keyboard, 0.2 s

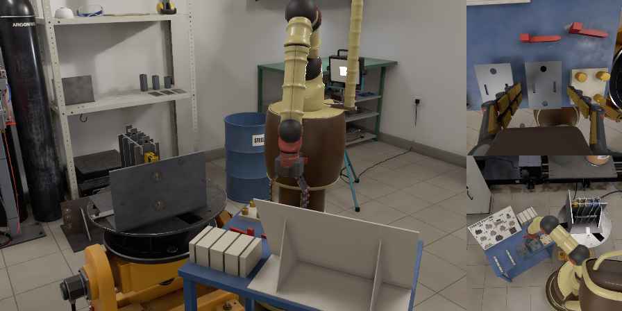R 186 701 1396, -1 100 -1, -89 0 45, 104. Base. Camera 1439, 0 34 94, 100 1 0

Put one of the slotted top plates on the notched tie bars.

> a1 s1
